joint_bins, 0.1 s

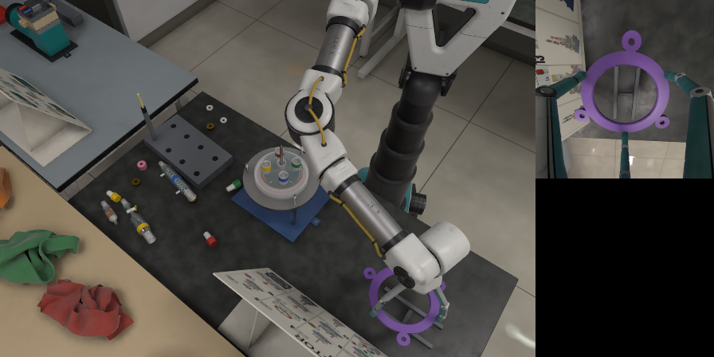R joints 71 11 -88 63 -107 81 101, 567 55 104, 0 0 -100, -67 74 0, 160, tips 0 -86 199, 75 44 199, -75 44 200. Torso joints 444. Base. Camera 988 -135 1130, -53 -19 -82, -30 95 -2

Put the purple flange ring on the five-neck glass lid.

132 135 129 141 130 133 130 212 128 128 128 128 128 128 128 128 128 128 128 128 128
